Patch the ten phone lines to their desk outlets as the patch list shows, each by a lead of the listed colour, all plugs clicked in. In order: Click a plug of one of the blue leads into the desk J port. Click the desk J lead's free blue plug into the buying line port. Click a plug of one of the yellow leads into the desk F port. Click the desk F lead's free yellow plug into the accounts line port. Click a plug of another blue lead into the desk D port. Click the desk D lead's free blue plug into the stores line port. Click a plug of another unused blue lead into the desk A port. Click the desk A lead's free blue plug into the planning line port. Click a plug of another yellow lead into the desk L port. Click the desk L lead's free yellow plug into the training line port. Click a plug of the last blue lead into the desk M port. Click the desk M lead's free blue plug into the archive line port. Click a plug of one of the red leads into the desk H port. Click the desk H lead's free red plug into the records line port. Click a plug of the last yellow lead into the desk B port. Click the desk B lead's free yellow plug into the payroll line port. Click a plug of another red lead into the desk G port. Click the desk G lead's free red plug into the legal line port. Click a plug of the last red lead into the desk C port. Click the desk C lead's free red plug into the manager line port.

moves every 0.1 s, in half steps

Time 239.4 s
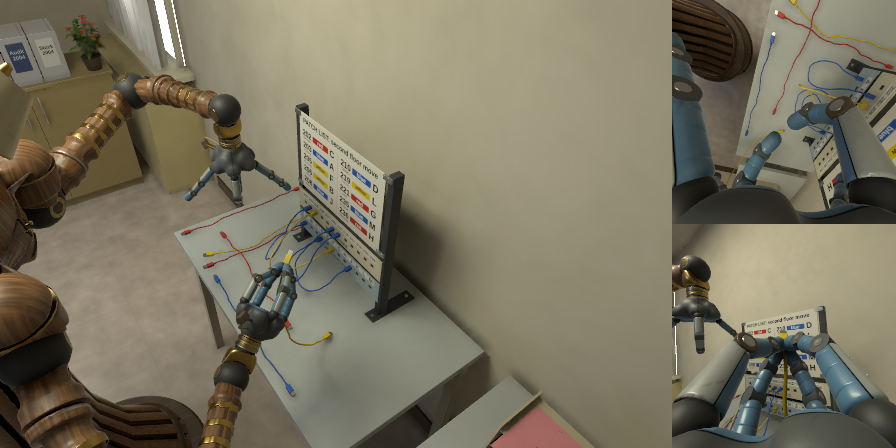C541 R469714448540448575575566505002t500489677i512500678m499511677r490499678e429733293 L429715524501600500482500598020t500520663i645500659m499480662r354500658e343660583

R484538595482516516500e531570579
R480554616477516517500e551566607
R477558619476516516500e561552623 L497500500
R477560619477516514500e558546637
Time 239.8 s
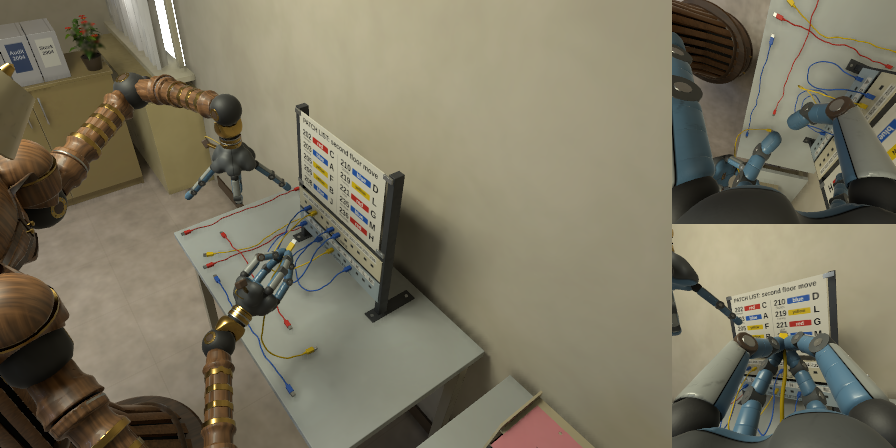C541 R467727475556467576566574484002t500489677i512500678m499511677r490499678e439747314 L429715525500600500483500599020t500520663i645500659m499480662r354500658e343660583

R477560616479516513500e547544646
R479558615480516511500e533546648
R480556613480516511500e518546651
R480556610482516510500e504542648
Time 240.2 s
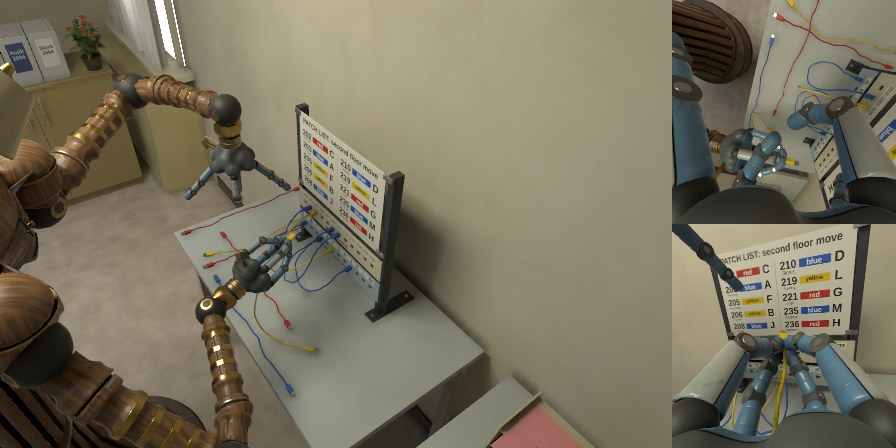C541 R464740500567482572557575467002t500489677i512500678m499511677r490499678e447757345 L429715525500600500483500599020t500520663i645500659m499480662r354500658e343660583

R482556606484516507500e491538644
R483558605486516506500e482534637
R483560605487514504500e473530632
R484562595492512503500e472522616
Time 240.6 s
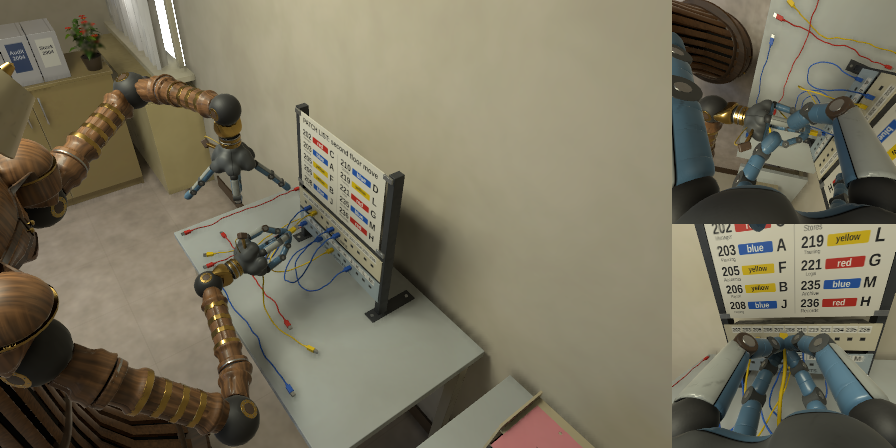C541 R461753523575491566549574454002t500489677i512500678m499511677r490499678e444764376 L429715525500600500483500599020t500520663i645500659m499480662r354500658e343660583

R486564585494510500500e469516599
R487564578496506499500e469512588
R489566574497506500500e467508583
R489566574497506500500e466504585
